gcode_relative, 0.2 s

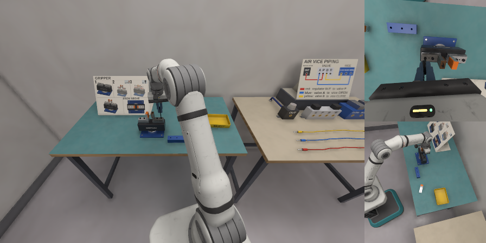R 670 69 183, 1 0 -100, 13 99 0, 4. Base. Head -17 41. Camera 4 126 669, 72 -21 -66, -29 -96 0

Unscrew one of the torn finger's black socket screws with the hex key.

G91 G1 X-0.3 Y-0.9 Z0.1 A-0.4 B0.2 C23.3 S0.3
